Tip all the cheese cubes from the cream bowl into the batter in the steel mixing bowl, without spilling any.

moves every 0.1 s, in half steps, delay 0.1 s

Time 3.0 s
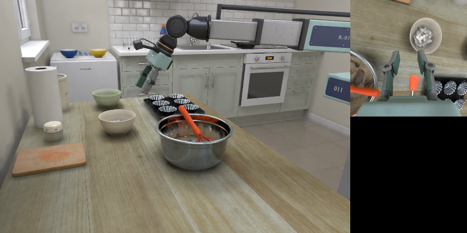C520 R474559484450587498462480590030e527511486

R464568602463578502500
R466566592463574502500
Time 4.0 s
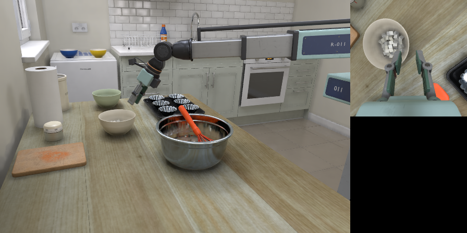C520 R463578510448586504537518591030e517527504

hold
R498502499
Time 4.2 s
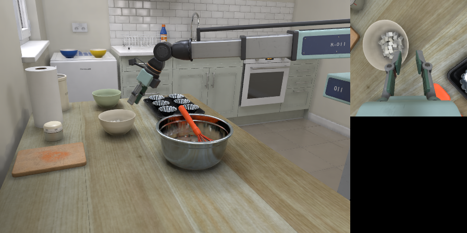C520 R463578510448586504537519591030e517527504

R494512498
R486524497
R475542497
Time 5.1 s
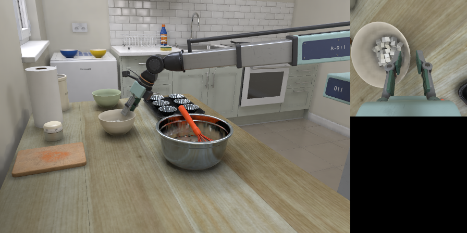C520 R456591510448586504537519591030e509539504

hold
hold
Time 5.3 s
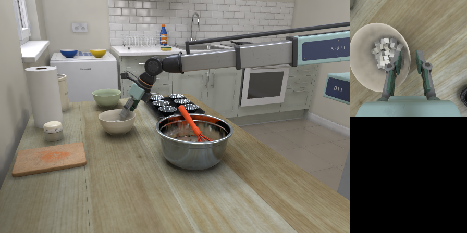C520 R455592510448586504537519591030e509539504

R500502500500500500470
hold
hold
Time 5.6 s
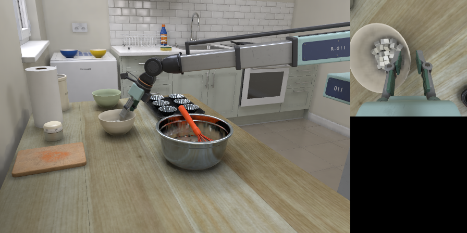C520 R455592510448586504537519591030e509540504

hold
hold
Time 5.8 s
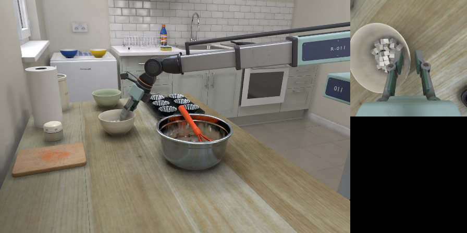C520 R455592510448585504537519591006e509540504

hold
hold
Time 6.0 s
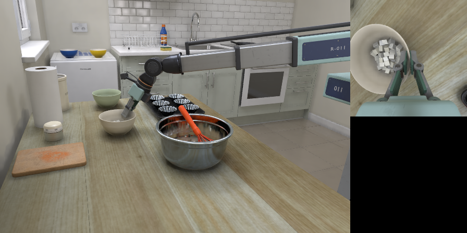C520 R455592510448586504537519591005e509540504

hold
hold
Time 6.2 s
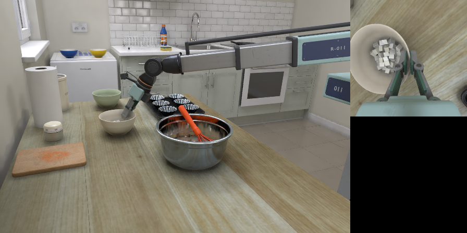C520 R455592510448586504537519591005e509540504

hold
R500488500
R503474499
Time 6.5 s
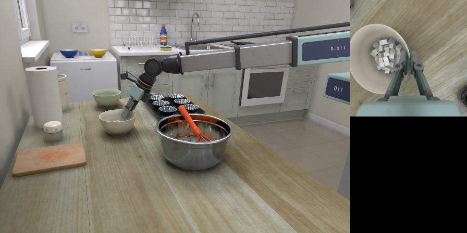C520 R455592510448586504537519591005e509540504

R505446498500498500500
R509422495500496500500
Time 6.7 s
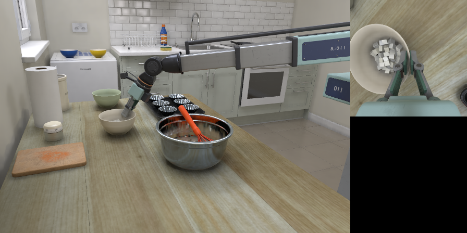C520 R455590510449586504537518591005e509537504

R518396488500488500500
R527384481499476502500
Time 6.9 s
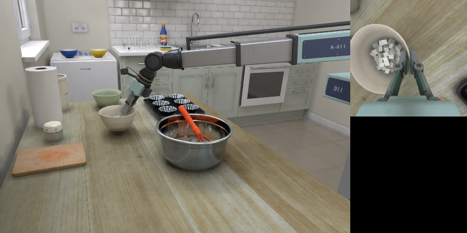C520 R455585509449586504537518591005e509533504

R534386475499466502500
R535402471500458500500
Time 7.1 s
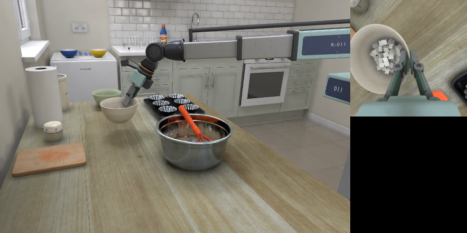C520 R458573507449586500529518594005e513521504

R537420467504454500500
R537432465512452498500
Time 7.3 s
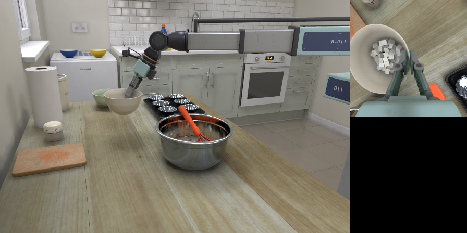C520 R460567506449586495521518596005e514518504

R541438462518456498500
R541444460524458499500
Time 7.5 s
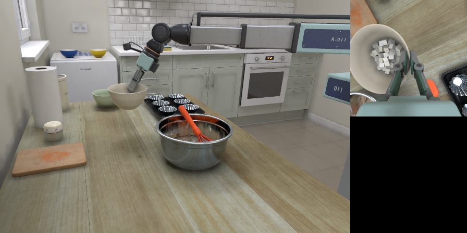C520 R464560502451586490504514599005e518510503

R544450459528460500500
R547454456530460501500
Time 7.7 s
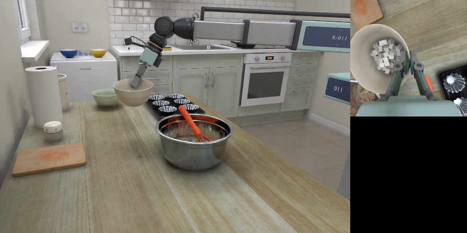C520 R468555499452587491492506599005e520506500

R551458453529462503500
R554460450530462505500
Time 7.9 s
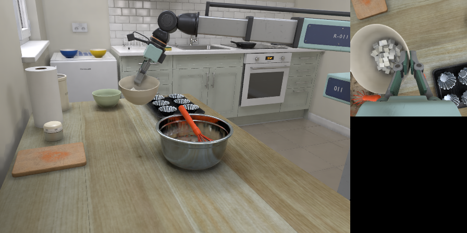C520 R472551495453588493480497598005e524502495

R561462442531464508500
R570464437531466510500
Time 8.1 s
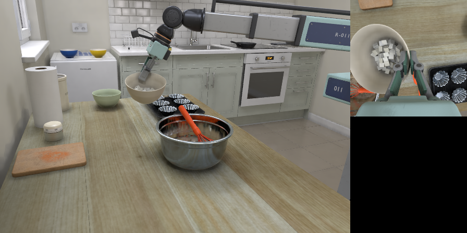C520 R475549492453588495473491596005e527501493

R582468433527472508500
R588476434521478506500
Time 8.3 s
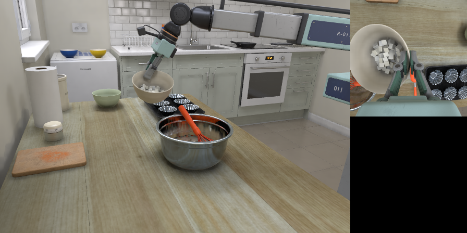C520 R482545486450587499461479590005e537498483

R575484446513486505500
R556492462
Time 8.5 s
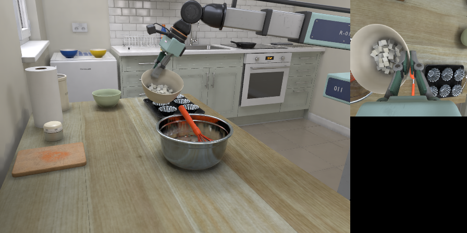C520 R490543480448586502456472586005e546497478

R531496480
R514500492500500500500
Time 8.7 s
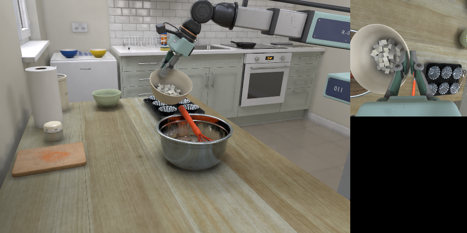C520 R494543477447585502455470584005e549498476

hold
hold
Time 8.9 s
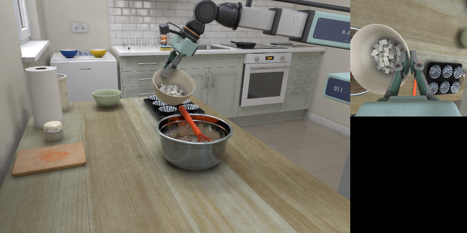C520 R495543477447585502455470584005e550498476

hold
R501498498
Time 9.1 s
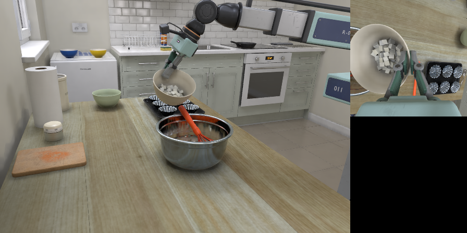C520 R495543477447585502455470584005e550498476

hold
hold
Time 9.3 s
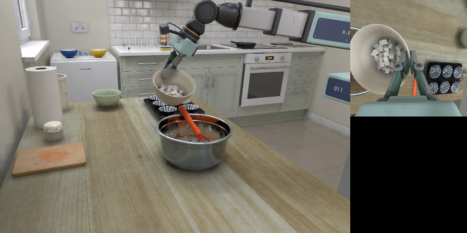C520 R495543477447585502455470584005e550498476

R501498498
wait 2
R501496496506500502500
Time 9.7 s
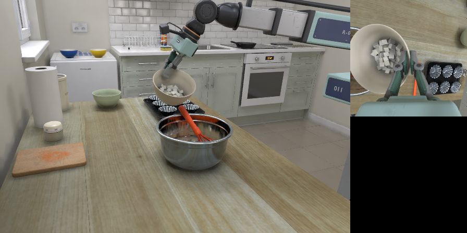C520 R495543476447585502455470584005e550497475

R504492491513500505500
R510488480526500510500
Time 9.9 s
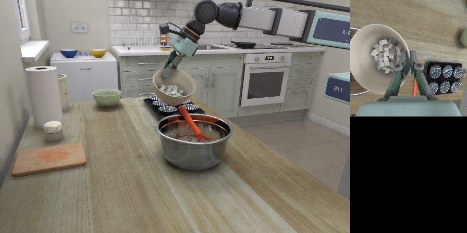C520 R495543476447585504456469584005e550498474

R513486473535500514500
R516488465542500519500
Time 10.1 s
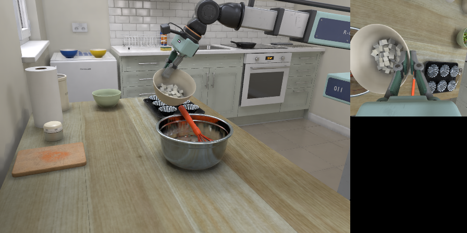C520 R496542474444583510457461581005e553498468

R518490460546500520500
R519496456546500520500
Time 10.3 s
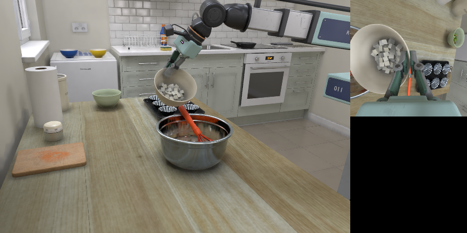C520 R497541472440577520459449575005e557500461

R521500452546500520500
R520506450546500520500
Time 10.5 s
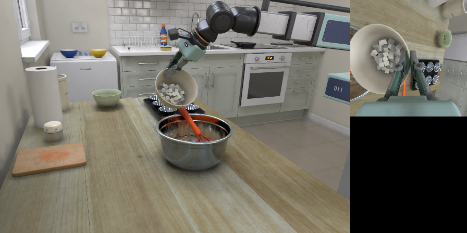C520 R499541468436570531463436567005e561504453

R522510449547500518500
R523516447545500518500
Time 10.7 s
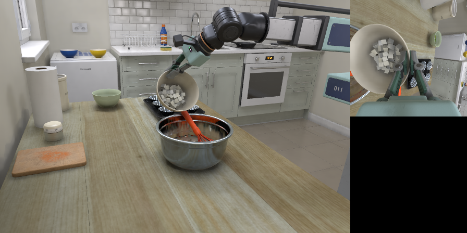C520 R500541464432562540467426558005e564509446

R522518449545500518500
R522520450540498518500
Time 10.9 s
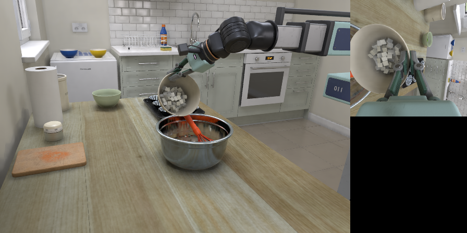C520 R502543459429552547471417548005e567514439

R520518454536498517500
R518516460532500512500
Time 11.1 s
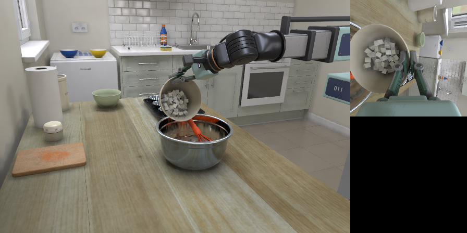C520 R503544456427545551474412540005e568518436

R514514465528500511500
R512514468524500510500
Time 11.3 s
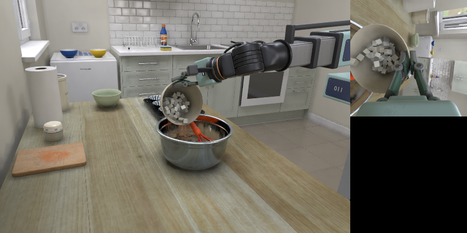C520 R505546452425535556478407529005e571525429

R511514472522500509500
R512510475520500508500
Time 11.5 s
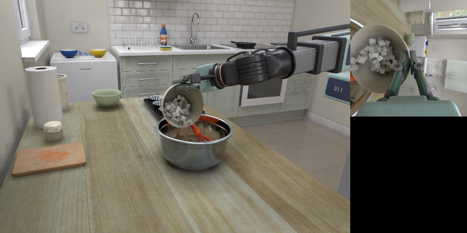C520 R506547450424530558480405524005e572527428

R509510478519500507500
R509508478519500507500
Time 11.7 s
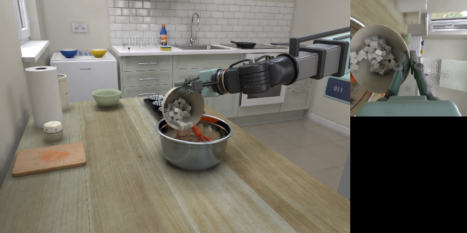C520 R507548447423523560483403517005e573532424

R508510480516500508500
R510510480516500508500
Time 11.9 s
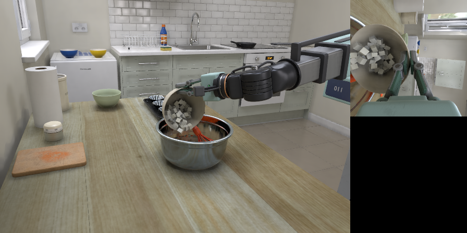C520 R508549445423519561485402512005e574535422

R510510480517500507500
R510510480517500507500
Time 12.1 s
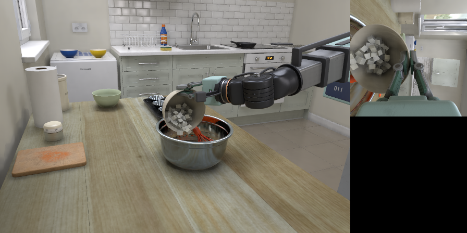C520 R509550444422514561488401507005e575538420

R508508480517500507500
R507508481517500507500
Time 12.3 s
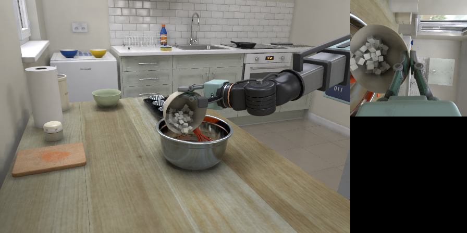C520 R509551442422510562490401503005e575540418

R507508481517500507500
R507508481519500507500
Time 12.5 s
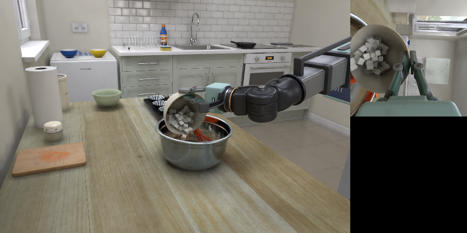C520 R510551441422506562491400499005e575542418

R507508481517500507500
R509510482517500507500
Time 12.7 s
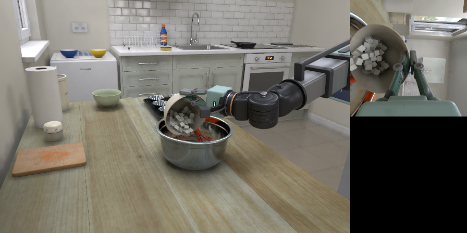C520 R511552439422502563493400494005e576545416

R507508481517500507500
R509508482516500508500
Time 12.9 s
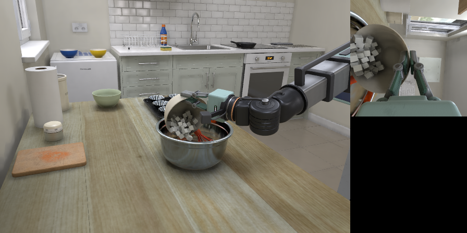C520 R511553438422497563495401489005e576547415

R508508480518500509500
R509508478520500508500
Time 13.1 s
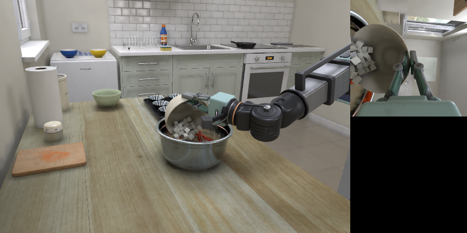C520 R512554436422491562498401483005e577552413

R509510478522500509500
R509510478522500509500
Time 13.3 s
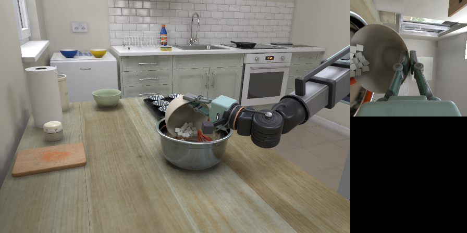C520 R513554434422486561500403478005e577555411

R509510478520500510500
R507510481517500507500
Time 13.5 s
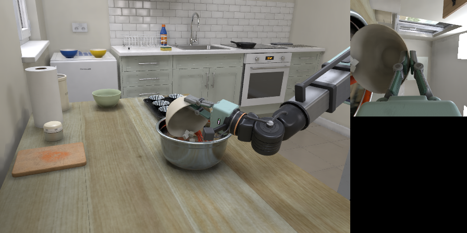C520 R514555432423480560503404471005e577559410

R506506485513500505500
hold
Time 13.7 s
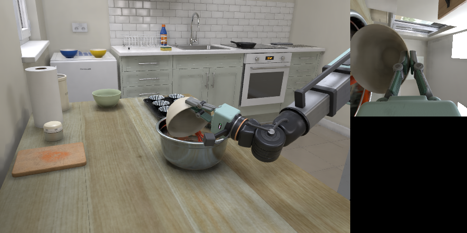C520 R514556430423475559505406467005e577561409

hold
hold
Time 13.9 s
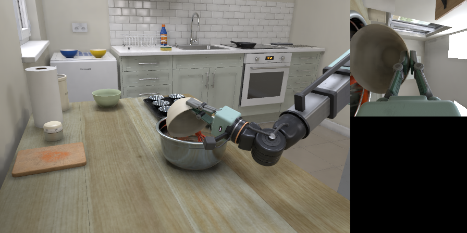C520 R514556430424474559505406465005e577562409

hold
hold
